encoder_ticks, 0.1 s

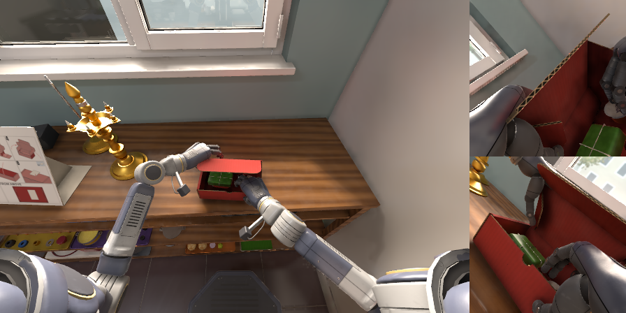R joints -88 -28 44 116 164 34 -141, 422 -28 56, 44 23 -87, 77 41 49, 42, tips 15 19 124, 24 75 125, 6 76 125, -10 40 66, -21 39 60. L joints 60 22 -68 102 64 -52 -44, 514 77 117, 37 -39 -84, -56 63 -54, 42, tips 15 -17 124, 24 -75 125, 6 -73 125, -10 -41 61, -22 -40 56. Torso joints 596. Base. Head 0 50. Camera 108 0 632, 64 0 -77, 0 -100 0
1044,1725,2553,3365,3912,2440,449,42,15,19,124,24,75,125,6,76,125,-10,40,66,-21,39,60,2734,2295,1278,3208,2771,1458,1551,42,15,-17,124,24,-75,125,6,-73,125,-10,-41,61,-22,-40,56,596,0,0,2048,2048,2617

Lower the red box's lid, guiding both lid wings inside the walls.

914,1655,2652,3347,3911,2441,547,42,14,19,124,24,75,126,6,75,125,-10,40,65,-22,39,59,2692,2306,1287,3192,2736,1498,1597,41,15,-18,124,24,-76,125,6,-73,125,-10,-41,63,-22,-40,56,595,0,0,2048,2048,2617
